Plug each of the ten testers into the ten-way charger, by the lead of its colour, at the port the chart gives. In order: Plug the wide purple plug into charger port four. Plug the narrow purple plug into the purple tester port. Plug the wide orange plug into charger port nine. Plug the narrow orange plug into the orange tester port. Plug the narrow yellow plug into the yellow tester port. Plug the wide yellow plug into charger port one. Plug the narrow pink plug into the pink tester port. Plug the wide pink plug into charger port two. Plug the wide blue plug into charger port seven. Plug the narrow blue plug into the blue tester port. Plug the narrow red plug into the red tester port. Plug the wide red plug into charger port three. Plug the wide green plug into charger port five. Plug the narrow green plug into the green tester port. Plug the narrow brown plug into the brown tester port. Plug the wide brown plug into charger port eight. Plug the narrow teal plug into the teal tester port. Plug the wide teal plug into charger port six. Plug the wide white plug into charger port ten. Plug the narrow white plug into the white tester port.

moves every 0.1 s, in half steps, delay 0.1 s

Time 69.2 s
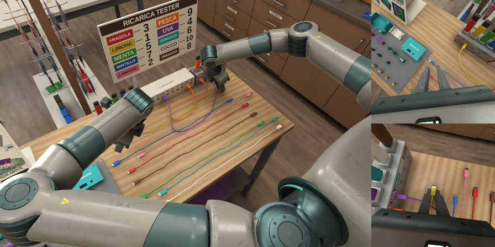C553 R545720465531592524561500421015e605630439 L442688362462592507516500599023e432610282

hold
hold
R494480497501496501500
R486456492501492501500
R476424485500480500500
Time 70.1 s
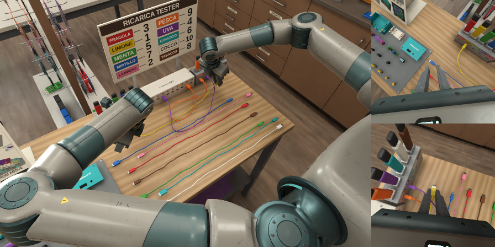C553 R539705462526592529574501432015e605622440 L442689362462592506516500599023e432610282

R436410463499448499500
R422438452499446499500
R410462440500446500500
R400482431500446500500
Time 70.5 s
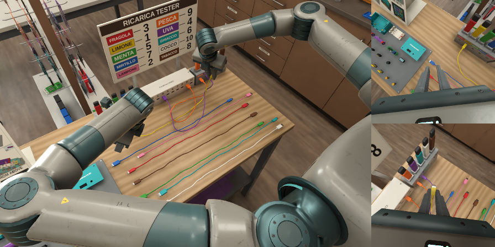C553 R529692456517592535590500455015e602613439 L442689362462592506516500599023e432610282

R393496426501448501500
R390500424500448500500
R389504422501446501500
R389504422501446501500
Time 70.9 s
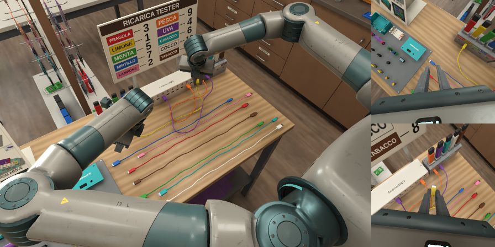C553 R512691445507592538598500482015e591612435 L442689362462592506516500599023e432610282

R390504421500446503500
R390504421499446501500
R390504421499446501500
R389506422500446500500
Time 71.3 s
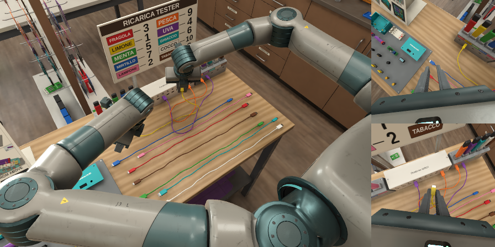C553 R495692434496592539599500511015e580612429 L442689362462592506516500599023e432610282

R390512426501446501500
R392536442501448501500
R399562460500450503500
R412586484500456503500
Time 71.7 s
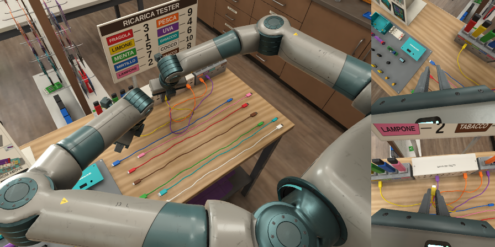C553 R477695423486592536592499538015e569615421 L442689362462592506516500599023e432610282

R429594501500462503500
R448576516500474503500
R465552522501484501500
R480524517
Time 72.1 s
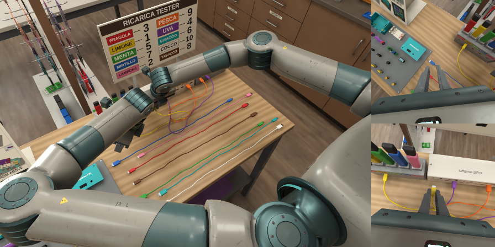C553 R465708423479592532583500555015e563624414 L442689362462592506516500599023e432610282

R493510510501496501500
hold
hold
hold
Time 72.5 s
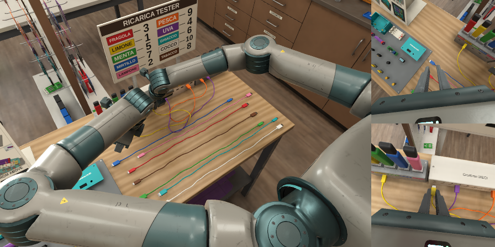C553 R463711425477592532582500557015e561627412 L442689362462592506516500599023e432610282

hold
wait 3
R500498503
R497500506
R493500510
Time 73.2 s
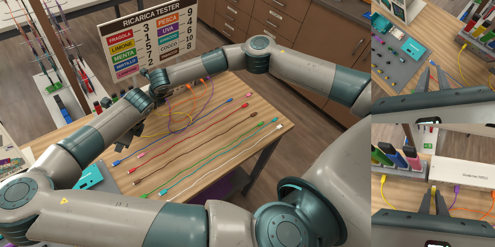C553 R463711425477592532582500557015e561627412 L442689362462592506516500599023e432610282

R490498513
R489496517
R488496519
R489498520
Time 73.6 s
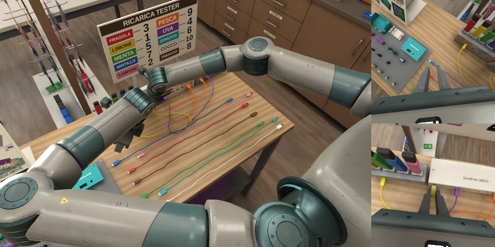C553 R462711427478592532582500557015e560627411 L442689362462592506516500599023e432610282

R489498523
R489498523
hold
R495498514
